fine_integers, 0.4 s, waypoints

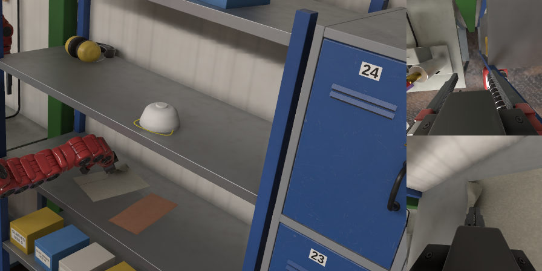R 782 -112 27, 59 38 -71, -13 -82 -55, 2. L 622 356 236, 0 0 -100, 0 -100 0, 80. Camera -446 -1409 1057, 73 53 -43, 63 -76 13
78151,-11205,2705,-24779,4111,-7624,187,62237,35592,23638,31402,0,-32,8000

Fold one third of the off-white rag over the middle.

76463,-11049,2705,-24305,3091,-6939,14,62230,35617,23603,31420,-13,-14,8000
